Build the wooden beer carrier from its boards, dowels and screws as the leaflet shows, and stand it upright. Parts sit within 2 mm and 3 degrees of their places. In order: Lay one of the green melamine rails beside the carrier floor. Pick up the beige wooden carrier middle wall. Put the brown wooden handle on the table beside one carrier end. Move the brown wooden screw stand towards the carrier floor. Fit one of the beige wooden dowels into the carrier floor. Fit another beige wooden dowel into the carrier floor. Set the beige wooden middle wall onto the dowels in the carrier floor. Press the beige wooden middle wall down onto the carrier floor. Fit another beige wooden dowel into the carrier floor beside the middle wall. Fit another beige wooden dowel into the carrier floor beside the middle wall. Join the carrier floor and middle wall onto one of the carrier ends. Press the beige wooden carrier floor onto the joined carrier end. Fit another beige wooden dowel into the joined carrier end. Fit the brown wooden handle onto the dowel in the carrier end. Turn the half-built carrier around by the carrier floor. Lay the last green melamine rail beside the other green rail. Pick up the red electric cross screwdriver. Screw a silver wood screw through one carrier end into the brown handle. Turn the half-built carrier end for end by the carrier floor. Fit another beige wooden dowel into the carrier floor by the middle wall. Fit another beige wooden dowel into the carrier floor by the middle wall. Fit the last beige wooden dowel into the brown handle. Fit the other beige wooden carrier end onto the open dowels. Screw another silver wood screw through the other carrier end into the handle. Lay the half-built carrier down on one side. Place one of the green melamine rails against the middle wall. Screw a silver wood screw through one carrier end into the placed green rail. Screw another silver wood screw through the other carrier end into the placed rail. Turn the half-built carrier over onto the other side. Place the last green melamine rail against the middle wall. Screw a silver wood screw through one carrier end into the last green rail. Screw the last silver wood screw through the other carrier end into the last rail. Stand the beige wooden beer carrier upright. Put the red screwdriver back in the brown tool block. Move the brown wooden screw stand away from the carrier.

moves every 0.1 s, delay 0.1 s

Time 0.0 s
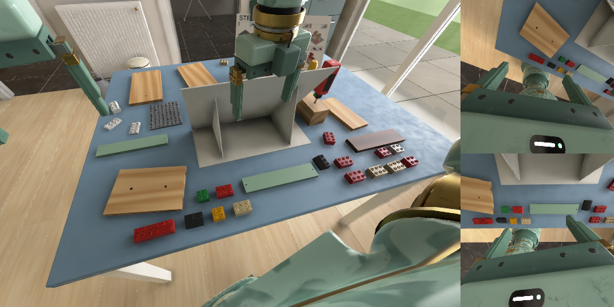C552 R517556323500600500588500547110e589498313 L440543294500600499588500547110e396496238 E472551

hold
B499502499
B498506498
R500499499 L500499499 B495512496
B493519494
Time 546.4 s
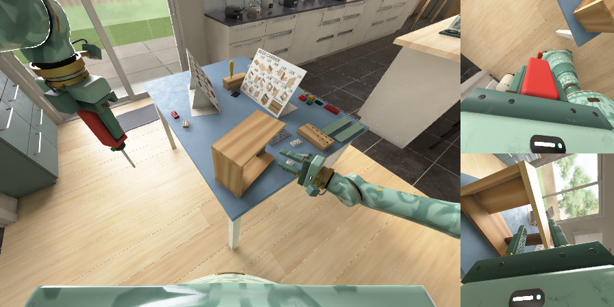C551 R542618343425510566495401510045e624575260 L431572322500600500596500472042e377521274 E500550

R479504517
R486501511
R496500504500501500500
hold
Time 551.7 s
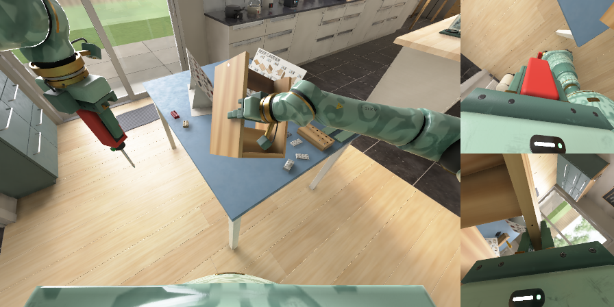C551 R501584354436556552424451458015e603554295 L431572322500600500596500472042e377521273 E500550

R504509492506490483500e495484506
R505508493506490483500e494483506
R507508493506489484500e495483505
R508506493506488484500e495483504
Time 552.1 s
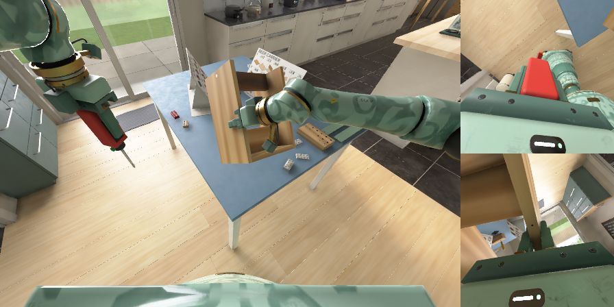C551 R502589351443568546422471445015e601548297 L431572322500600500596500472042e377521273 E500550

R510506494506489484500e494485504
R511505495506489484500e496483503
R511504494506488485500e495483503
R512502495505488485500e494483503
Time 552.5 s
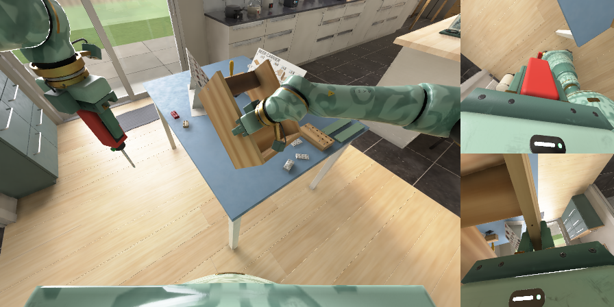C551 R506594348450578538430489430015e599542299 L431572322500600500596500472042e377521274 E500550

R514501495505487485500e496485502
R515501496505487485500e495484502
R515499497505487486500e496483501
R515497498505487486500e495483501
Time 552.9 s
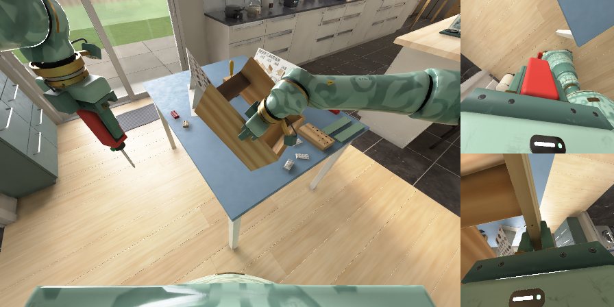C551 R511596346459586529445502417015e598535299 L431572322500600500596500472042e377521273 E500550

R516497499504486487500e496487501
R516495500504486487500e497486500
R517494501503486488500e496487501
R517492502504486489500e495485500
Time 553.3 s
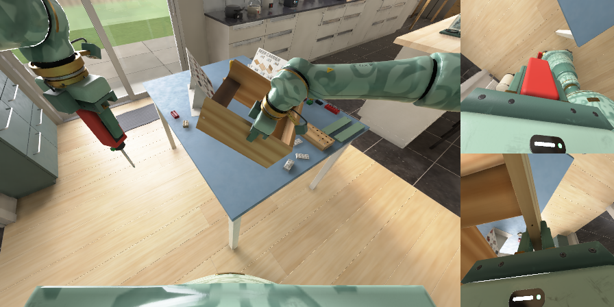C551 R517597345470593520466509406015e596530300 L431571322500600500596500472042e377521273 E500550

R517494502503486489500e497486499
R516494503503486489500e495487500
R515499505502485490500e494491501
R515509505502485491500e493498503
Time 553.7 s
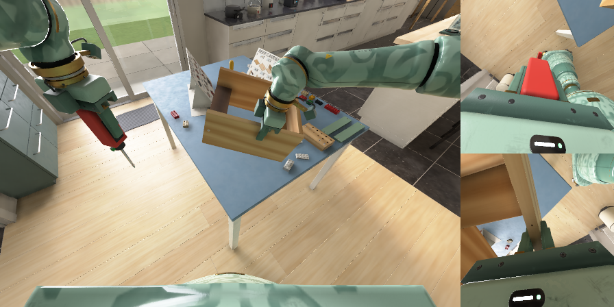C551 R524596346483598510493509401015e592525301 L431571322500600500596500472042e377521273 E500550

R514526506501487492500e492509505
R513540506502489493500e491516506
R510548505502490495500
R508549506502491496500
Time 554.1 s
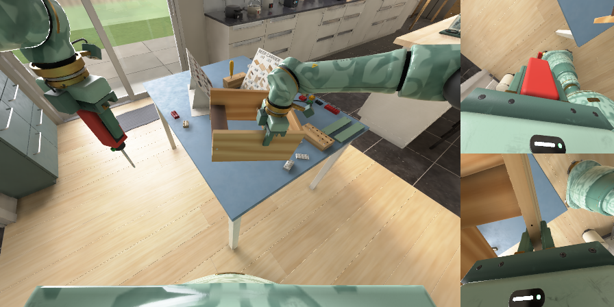C551 R529608348492600503513504401015e587529303 L431572322500600500596500472042e377521274 E500550

R507551505502492496500
R507551505502492496500
R506549505503493497500
R505547504503495498500
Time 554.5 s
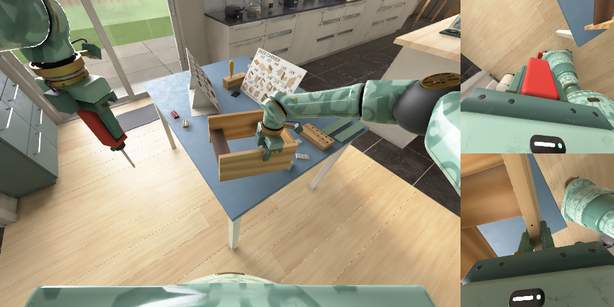C551 R532634350499600497528497404015e578547306 L431572322500600500596500472042e377521273 E500550

R502539503
R501528502
R500513502
hold
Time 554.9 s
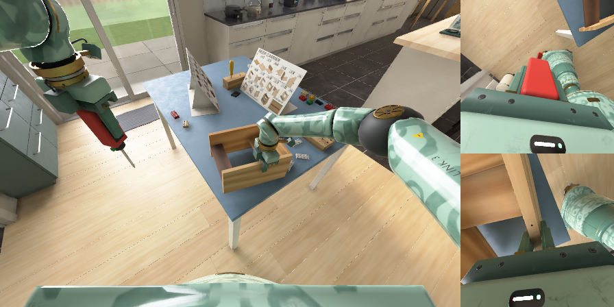C551 R533649351501600496531496405015e573556306 L431572322500600500596500472042e377521273 E500550

hold
hold
hold
R500501501507500501500
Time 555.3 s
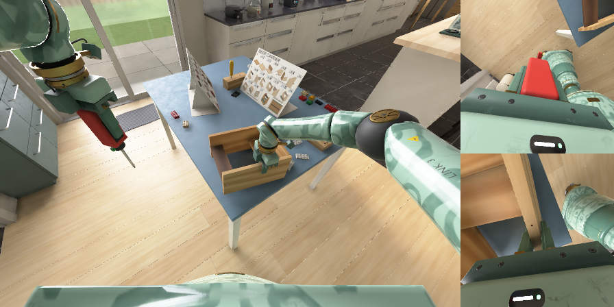C551 R533650351501600496531496405015e573557305 L431572322500600500596500472042e377521273 E500550

R499507501509500500500
R499509500507499500500
R499508500
R500503501
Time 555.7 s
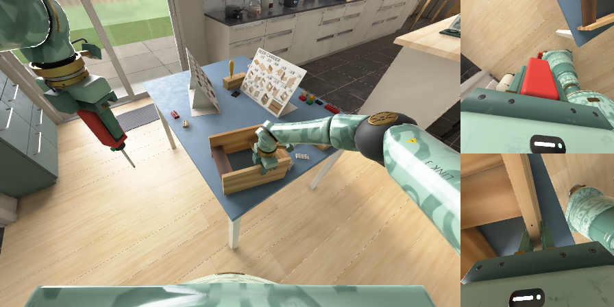C551 R533655351502600502531501405015e573559305 L431572322500600500596500472042e377521273 E500550

hold
hold
R501506501504500501522
hold
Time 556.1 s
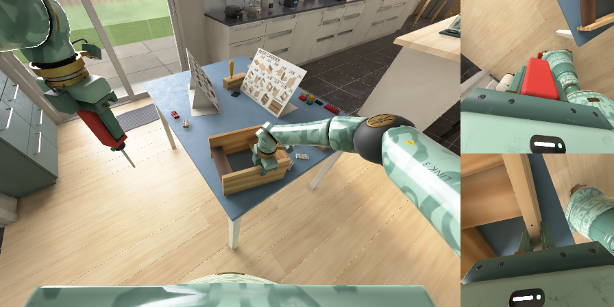C551 R533655351502600502531501405016e573559305 L431572322500600500596500472042e377521274 E500550

hold
hold
R500497499
R500487499
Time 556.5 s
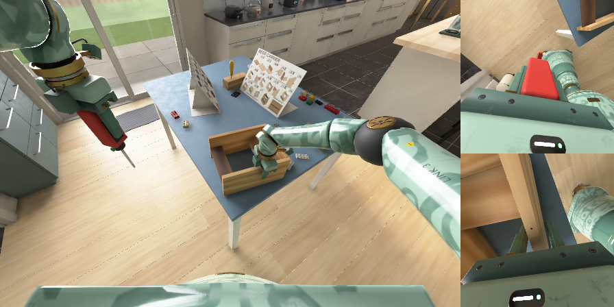C551 R533656351501600505531504405037e573560305 L431572322500600500596500472042e377521274 E500550

R500476499
R499469500
R500466499
R502463497500502500500
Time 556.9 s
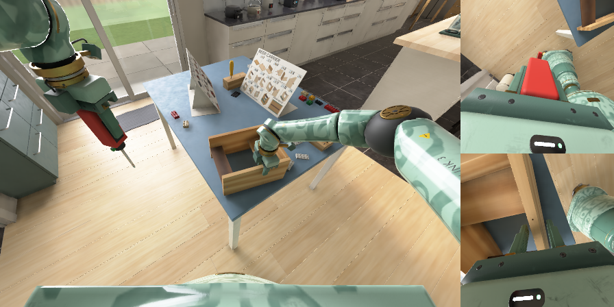C551 R533648351501600505531505405037e576554306 L431572322500600500596500472042e377521274 E500550

R506460493499505500500
R516461485499510500500
R526462479499515501500
R530464475498518501500
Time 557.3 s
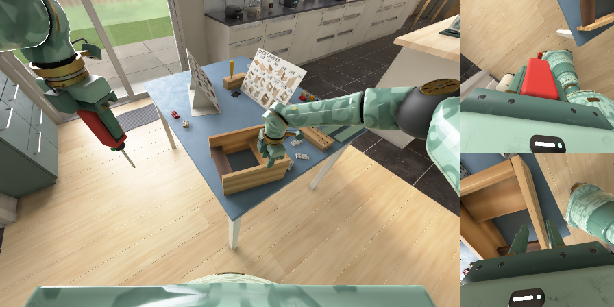C551 R536632348501600505524505403037e585541305 L431572322500600500596500472042e377521274 E500550

R531465474498519501500
R531465474498520501500
R531465474498520501500
R531465474498519501500
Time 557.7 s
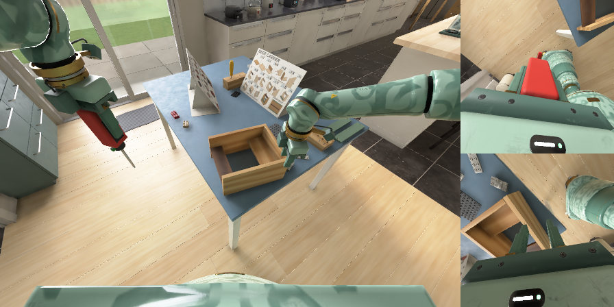C551 R549617338501600504497504400037e601531297 L431572322500600500596500472042e377521274 E500550

R531466474498519501500
R531466474498519500500
R529468475497518500500
R524473480498515500500
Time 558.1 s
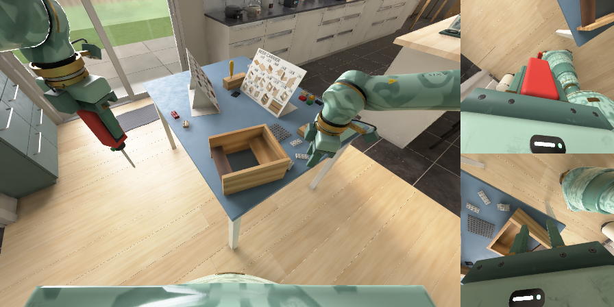C551 R563601326500600502467502406037e619522281 L431572322500600500596500472042e377521274 E500550

R518480485498511500500e514490479
R510489491498506500500e506493489
hold
hold
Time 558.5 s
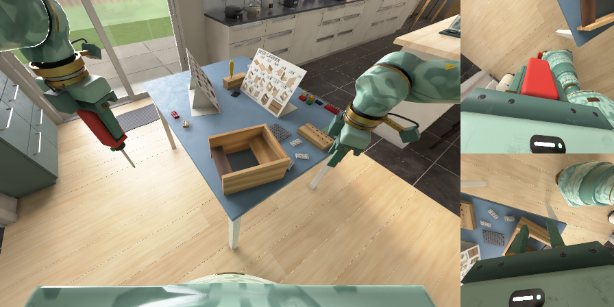C551 R570593321499600500455500411037e623520275 L431571322500600500596500472042e377521274 E500550

hold
hold
hold
R501500499
hold
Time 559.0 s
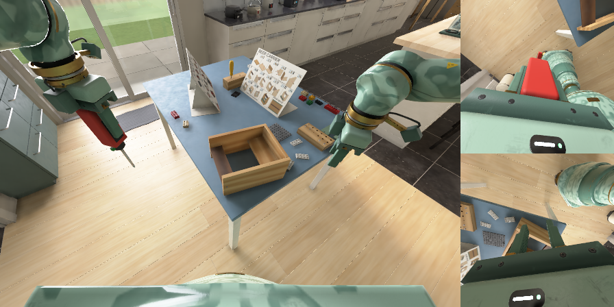C551 R570594321500600500455499411037e623520275 L431571322500600500596500472042e377521274 E500550

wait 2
B500498503
B498493510
B496486521
B494478532
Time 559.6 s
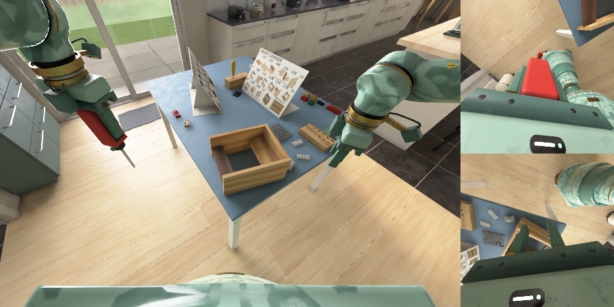C551 R570593321500600499455499411037e623520274 L431572322500600500596500472042e378521275 E500550

B493470542
B492463552
B491459559
B490455564
